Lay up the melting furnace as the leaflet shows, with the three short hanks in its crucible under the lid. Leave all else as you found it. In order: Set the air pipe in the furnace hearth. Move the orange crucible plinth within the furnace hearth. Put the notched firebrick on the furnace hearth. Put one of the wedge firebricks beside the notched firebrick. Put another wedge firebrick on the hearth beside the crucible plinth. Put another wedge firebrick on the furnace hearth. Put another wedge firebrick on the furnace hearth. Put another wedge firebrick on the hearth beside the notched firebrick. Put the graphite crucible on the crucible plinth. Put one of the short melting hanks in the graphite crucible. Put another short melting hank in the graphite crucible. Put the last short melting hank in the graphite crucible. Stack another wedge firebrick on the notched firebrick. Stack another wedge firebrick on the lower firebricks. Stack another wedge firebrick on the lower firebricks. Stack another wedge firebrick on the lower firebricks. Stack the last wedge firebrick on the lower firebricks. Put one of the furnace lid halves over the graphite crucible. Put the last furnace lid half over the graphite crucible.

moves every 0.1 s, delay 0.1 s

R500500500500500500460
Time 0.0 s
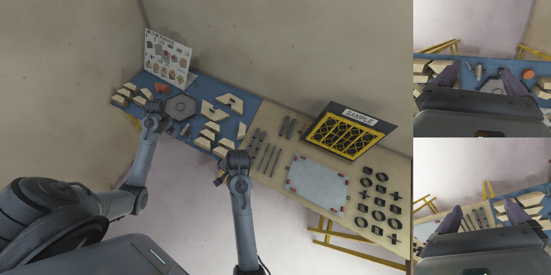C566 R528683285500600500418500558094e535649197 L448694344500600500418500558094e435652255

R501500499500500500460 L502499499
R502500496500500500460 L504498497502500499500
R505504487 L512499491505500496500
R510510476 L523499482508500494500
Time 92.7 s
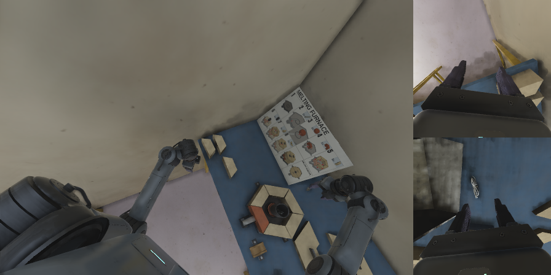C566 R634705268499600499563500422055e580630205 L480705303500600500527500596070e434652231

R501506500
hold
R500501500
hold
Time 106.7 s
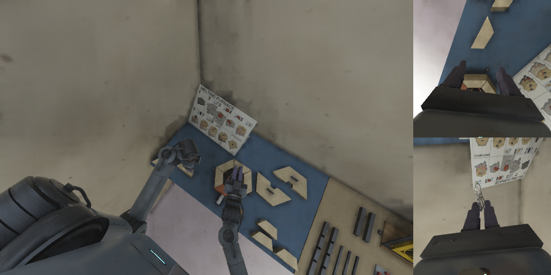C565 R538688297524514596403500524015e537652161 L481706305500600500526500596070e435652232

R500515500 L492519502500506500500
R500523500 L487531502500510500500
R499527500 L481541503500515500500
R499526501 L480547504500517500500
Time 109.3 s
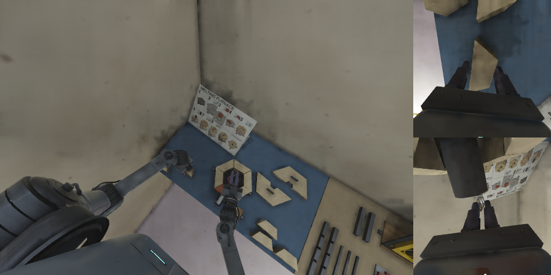C565 R538715296523513596403500523015e531653173 L468746307500600500559500581054e410650257

R500510498
R500507499
R500504500 L500500500
R500502500
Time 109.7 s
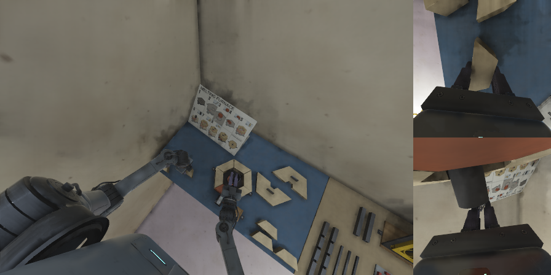C565 R538718295523513596403500523015e530653175 L468746307500600500559500581045e410650257

hold
hold
R500500500500500500513 L501497500
L503492499500501500500
R500499500 L511481495500503500500
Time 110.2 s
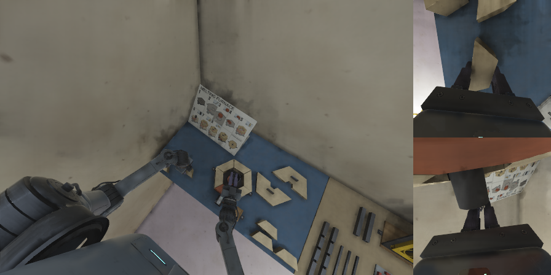C565 R538718295523513596403500523015e530653175 L468746307500600500559500581045e410650256

R500498500 L521470489500506500500
R501496498499500500500 L536459482500510500500
R503492496498500500530 L548455478500513501500
R509487489493500501500 L555460475500515501500
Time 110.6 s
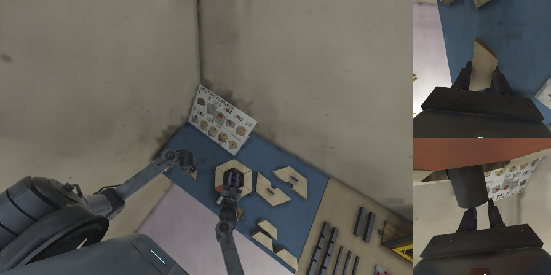C565 R538717295523514596403500523034e532653172 L480731301500600500568500573045e417652250

R514484480488500503500 L557469473500516500500
R520491469482500505500 L558482472500516500500
R524500462477500506500e531489458 L555492474500515500500
R527504459475500506500e532486464 L547498478500513499500
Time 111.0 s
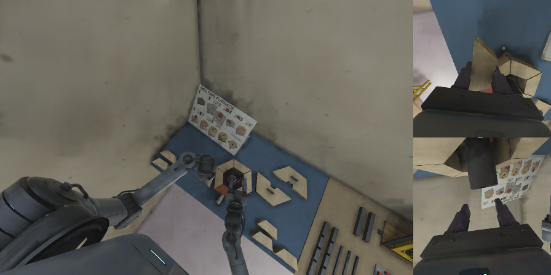C565 R545713284522537590403500524058e543650154 L505720289499600500584500555045e432653252

R528506457474501506500e529485470 L538500481499511499500
R528510455474505507500e522487476 L524501488499506500500
R529513455474510508500 L512501495500503500500
R529515455475516510500 L503501498
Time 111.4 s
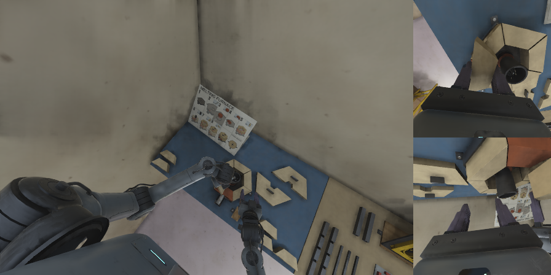C565 R557716264521570568404500529058e552644143 L519720283500600500590500543045e440652256

R529516454475521512500 L501500500
R530516453476527514500
R530515453478533515500
R527515453482538516500
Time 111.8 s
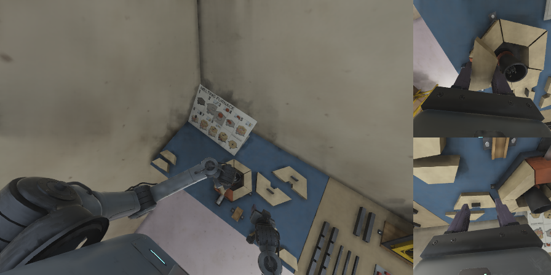C565 R571722244522593530420499560058e545645142 L520720282500600500591500542045e440652256

R526515454486540517500
R525514455491540516500
R524514456494541513500
R525514457497541509500
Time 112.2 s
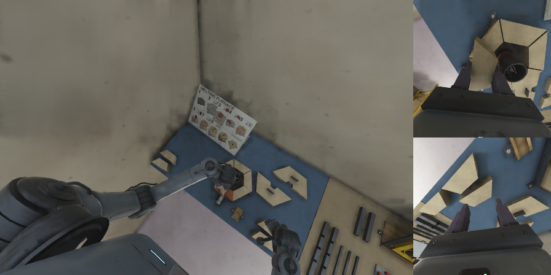C565 R581726226509599505461499592058e526649152 L520720282500600500591500542045e440652256

R526513459499540506500
R526514459500540503500
R525514461500539501500
R522512467500534500500
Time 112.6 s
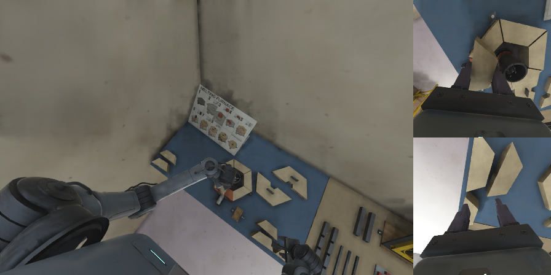C565 R595732205500600500527500596058e518651166 L520720282500600500591500542045e440652256

R518509474500527500500
R511506484500517500500
R505504493500509500500
R501502498
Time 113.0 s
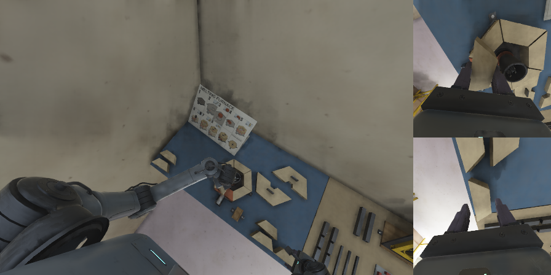C565 R602735195500600500558500581058e519652171 L520720282500600500591500542045e440652256

hold
hold
R500501500
hold
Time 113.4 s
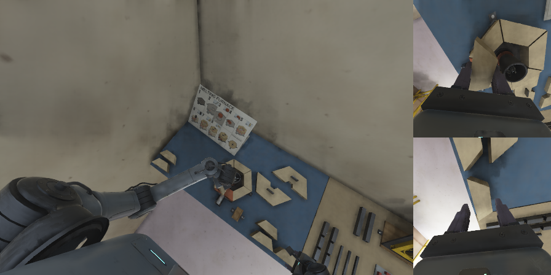C565 R602736195500600500560500580058e519652171 L520720282500600500591500542045e440652256

hold
hold
R500508500500501500500 L500503499
R500516500 L500506497
R500519501 L500507498
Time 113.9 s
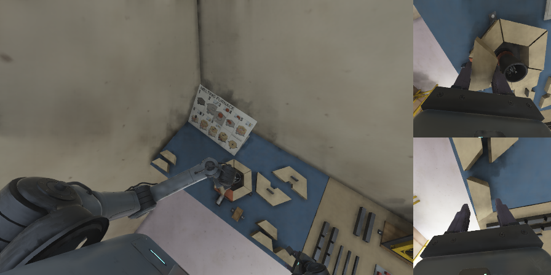C565 R602738195500600500560500580058e521652171 L520721282500600500591500542045e440652257

R500518501 L500508500
R500514500 L500508501
R500509500500500500475 L500506500
R500505500 L500504500
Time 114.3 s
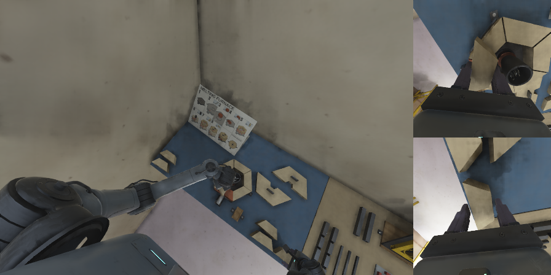C565 R602745195500600500560500580058e523652172 L520725282500600500591500542045e439652260

R500502500 L500503500
hold
L500501500500500500500
hold
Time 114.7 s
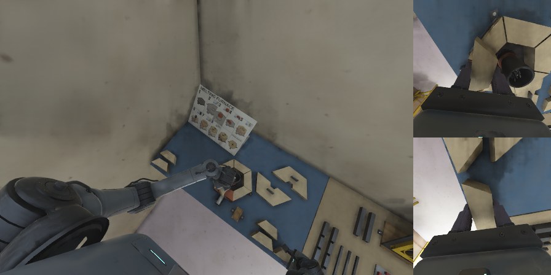C565 R602746195500600500560500580045e523652172 L520726282500600500591500542045e439652260

hold
hold
hold
L500499500
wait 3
R500498500 L500501500500500500512
R500493500
